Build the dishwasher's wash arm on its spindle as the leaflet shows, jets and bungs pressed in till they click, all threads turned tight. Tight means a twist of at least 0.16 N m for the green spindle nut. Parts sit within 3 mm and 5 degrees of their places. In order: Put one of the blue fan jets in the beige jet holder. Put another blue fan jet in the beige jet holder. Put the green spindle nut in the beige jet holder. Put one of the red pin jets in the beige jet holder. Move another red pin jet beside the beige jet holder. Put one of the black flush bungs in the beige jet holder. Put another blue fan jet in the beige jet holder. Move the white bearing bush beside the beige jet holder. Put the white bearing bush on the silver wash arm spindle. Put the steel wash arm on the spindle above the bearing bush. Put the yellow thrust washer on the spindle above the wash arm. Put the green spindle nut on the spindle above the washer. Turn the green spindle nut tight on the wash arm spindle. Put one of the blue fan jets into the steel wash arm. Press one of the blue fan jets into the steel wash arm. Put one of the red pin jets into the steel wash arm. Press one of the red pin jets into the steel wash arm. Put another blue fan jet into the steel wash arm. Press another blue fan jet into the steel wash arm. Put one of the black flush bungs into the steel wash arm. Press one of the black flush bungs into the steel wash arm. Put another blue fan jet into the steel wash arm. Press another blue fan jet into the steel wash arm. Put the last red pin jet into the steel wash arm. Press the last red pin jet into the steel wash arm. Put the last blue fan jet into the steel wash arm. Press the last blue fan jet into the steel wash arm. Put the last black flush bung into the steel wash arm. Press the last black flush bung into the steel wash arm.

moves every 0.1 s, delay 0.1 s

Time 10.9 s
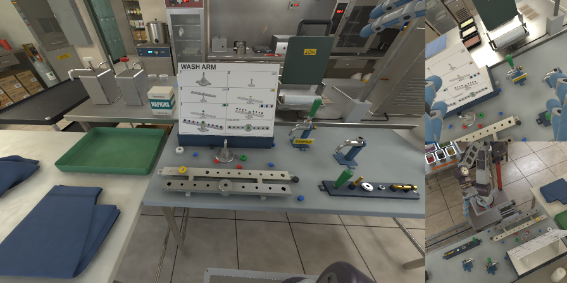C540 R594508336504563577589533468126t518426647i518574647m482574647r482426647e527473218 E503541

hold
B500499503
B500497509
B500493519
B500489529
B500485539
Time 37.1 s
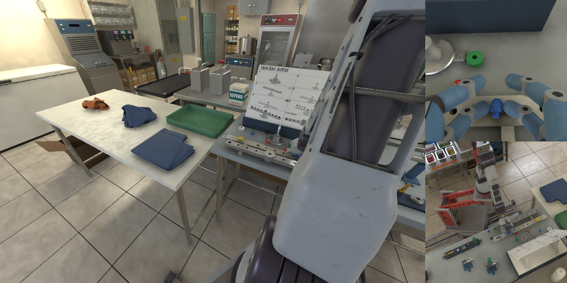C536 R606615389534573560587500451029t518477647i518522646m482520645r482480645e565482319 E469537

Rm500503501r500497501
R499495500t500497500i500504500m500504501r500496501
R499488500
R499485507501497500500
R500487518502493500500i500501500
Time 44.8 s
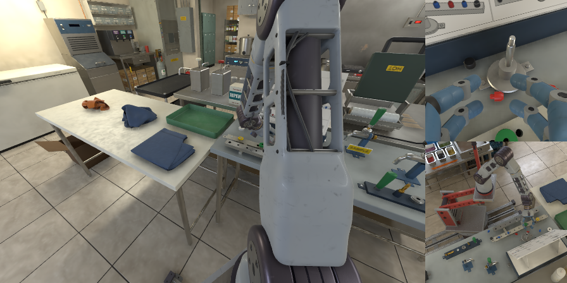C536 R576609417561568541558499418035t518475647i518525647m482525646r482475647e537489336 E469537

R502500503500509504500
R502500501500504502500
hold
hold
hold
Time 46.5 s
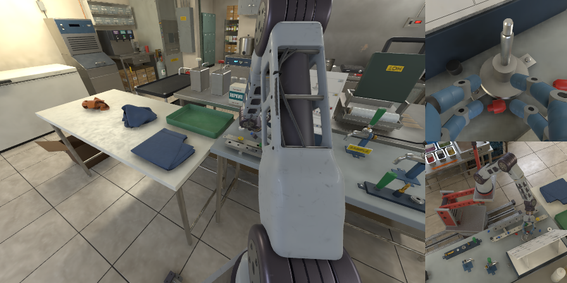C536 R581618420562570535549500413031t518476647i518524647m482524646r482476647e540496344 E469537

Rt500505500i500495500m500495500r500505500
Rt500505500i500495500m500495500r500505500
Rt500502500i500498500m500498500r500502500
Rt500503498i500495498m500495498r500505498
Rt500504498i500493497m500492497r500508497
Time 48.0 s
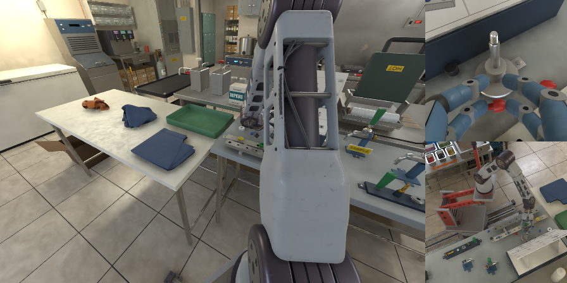C536 R583612413562570535549500413015t518485647i518516647m482519648r482481648e540490337 E469537

R515494461m500494498r500505498
R514500465r500506498
R511506472m500494498
R507511484m500494498r500507498
R503511493m500493497r500507497
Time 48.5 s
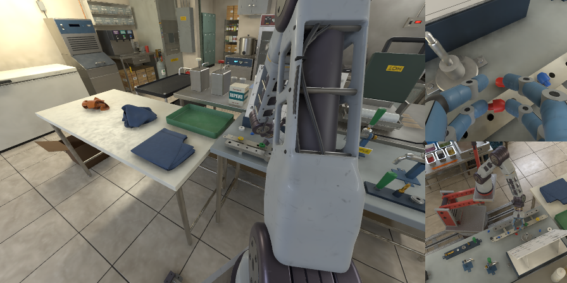C536 R589613398562571535549500413016t518484647i518516647m482518648r482482648e544485331 E469537

R501508499r500508497
Rm500492497
R500501500r500508497
Rr500509497
Rt500498500i500502500m500493497r500507497
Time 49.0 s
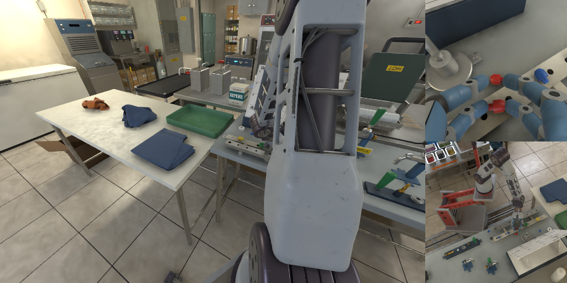C536 R589615397562571534549499413016t518484647i518516647m482518647r482482647e544487332 E469537

Rt500495500i500505500m500497498r500503498
Rt500492500i500509500m500502498r500498498
Rt500491500i500510500m500506498r500495498
Rt500493500m500507499r500493498
Rm500507500r500493500
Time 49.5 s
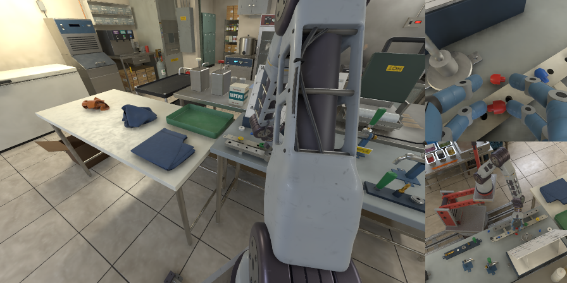C536 R589615397562571534549499413036t518474647i518526647m482522645r482478645e544487332 E469537

Rm500505502r500495502
Rr500497502
R500499500
R500492500
R501485500500499501500
R505484502501493505500
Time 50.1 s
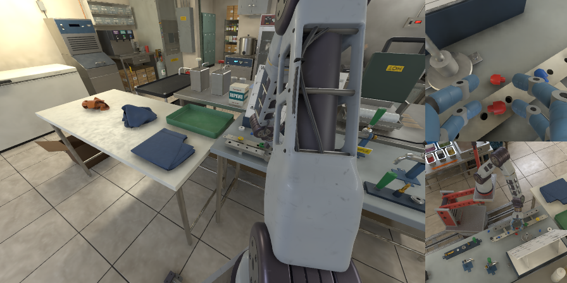C536 R589613397562571534549499413039t518472647i518528647m482528647r482473646e544485330 E469537

R510489504502486509500t500502500i500498500m500498500r500502500
R513494505500481513500t500506500i500495500m500495500r500505500
R512497506498478514500m500495500
R510497504497481512500t500505500i500495500m500495500r500505500
R506499501496487507500t500503499i500496499m500496499r500504499
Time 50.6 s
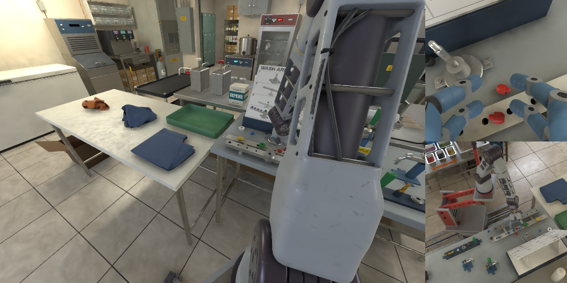C536 R593609400536580548570510430030t518478647i518523647m482523647r482477646e554480319 E469537

R504500501496491504500t500501500i500499500m500499500r500500501
R503500502497493503500i500499500m500499500r500501500
R502499503498493503500
R501499504498493503500i500499500
R503500503497493502500
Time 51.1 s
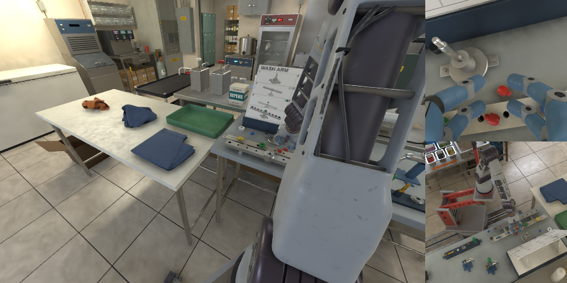C536 R594609401522585548580512441026t518479647i518521647m482521647r482479647e557480318 E469537

R503501501496494502500
R503500502495493502500
R503500505492487503500
R505500507488481502500
R506501508485479501500
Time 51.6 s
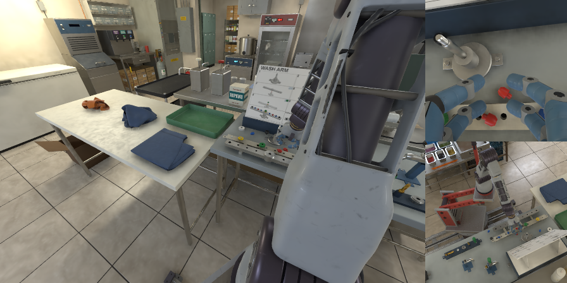C536 R595609402510590542588511455026t518479647i518521646m482521647r482479646e561482320 E469537

R505501507484481499500
R505501506486485497500
R504500505489488497500
R503500504493493498500
hold
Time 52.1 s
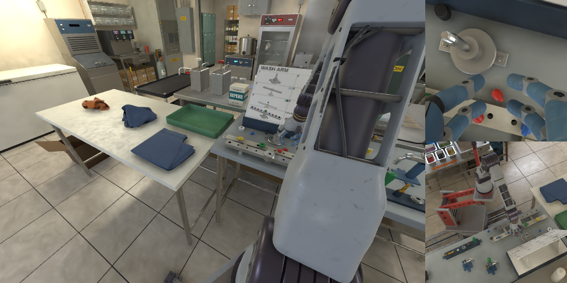C536 R598610405504598522598501480026t518479647i518521646m482521647r482479646e564487327 E469537

hold
hold
R498510501
R498519502
R498523501500499500500
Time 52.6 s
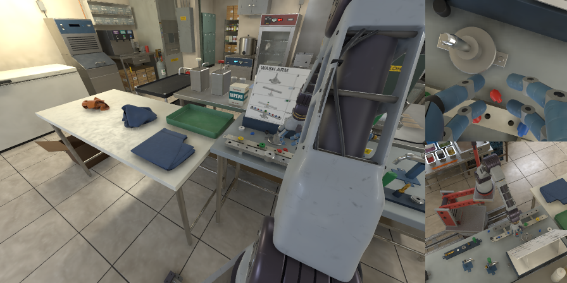C536 R597612405504598520598500481026t518479647i518521646m482521647r482479646e564489329 E469537

R499518500
R500513500
R500509500
hold
hold
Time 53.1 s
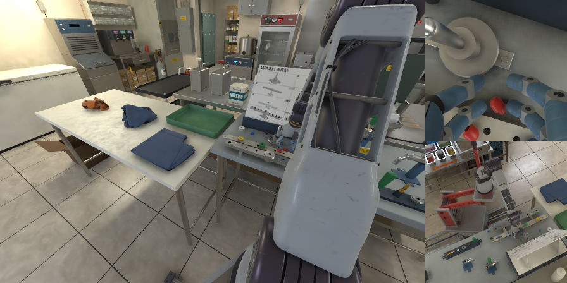C536 R597620406504598520598500482026t518479647i518521646m482521647r482479646e566491332 E469537

hold
Rt500504500i500497500m500497500r500503500
Rt500505500i500495500m500495500r500505500
Rt500505500
Rt500504500i500495500m500495500r500505500
Rt500503499i500496499m500496499r500504499
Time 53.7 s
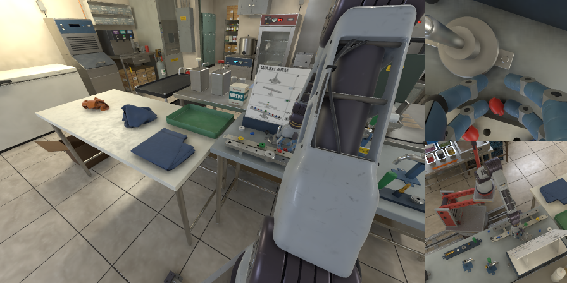C536 R597620406504598521598500482016t518484647i518517646m482517647r482483647e566491332 E469537

Rt500505498i500493497m500492497r500508497
R502496499t500501500i500499500m500497500r500503500
R505489498t500499501i500501501m500497500r500503500
R513485494501503500500t500498501
R525488489501507500500m500496499r500504499
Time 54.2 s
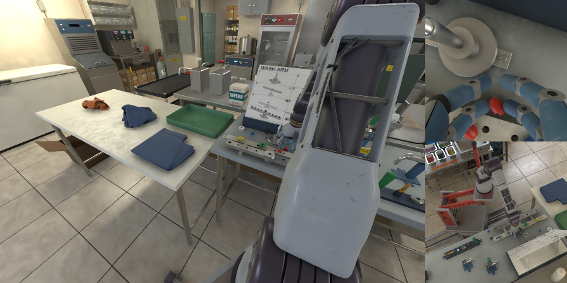C536 R598617405504598521598500482011t518487647i518513646m482516647r482483647e566490330 E469537

R536493483500511500500r500505499
R545497479499514500500m500495499
R550499477499516500500r500506498
R552500477500517500500m500494498
R551500476500517500500r500506498
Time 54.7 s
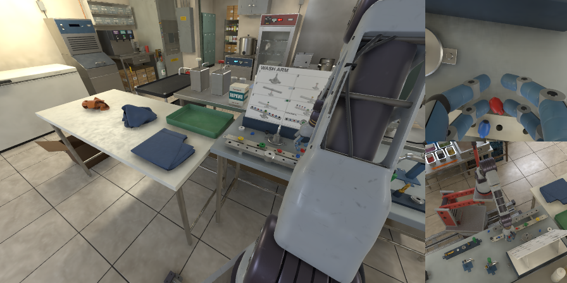C536 R620614395508598519592500460012t518486647i518514646m482516648r482484647e575490325 E469537

R551500475500517500500r500506498
R550500476500516500500m500494498r500507498
R548500477500515499500m500493497
R543503480500513499500r500507497
R535507483499510499500r500508497
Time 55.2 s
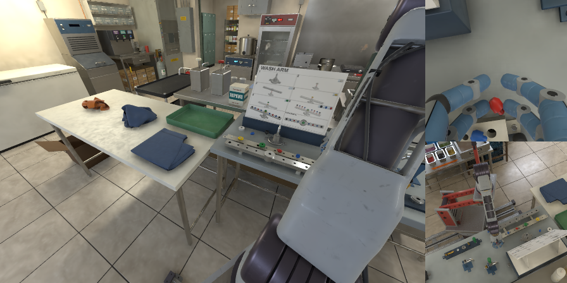C536 R645614383513598517576501436012t518486647i518514646m482516647r482484647e586493321 E469537

R524511488499506499500m500492497
R513513494
R504511498r500509497
R501506500
Rm500491497
